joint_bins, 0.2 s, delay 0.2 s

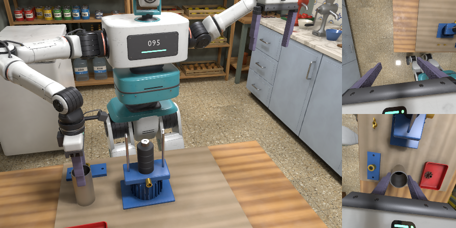R joints 105 63 -113 104 -86 78 -43, 447 -338 120, 0 0 -100, 99 -15 0, 59. L joints 155 54 -123 90 -54 113 -147, 380 347 448, 0 0 -100, 0 -100 0, 128. Torso joints 341. Base. Camera 1165 -334 732, -80 32 -50, 36 93 2

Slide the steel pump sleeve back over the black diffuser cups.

141 125 139 132 139 147 136 98 128 128 128 128 128 128 128 255 128 128 128 128
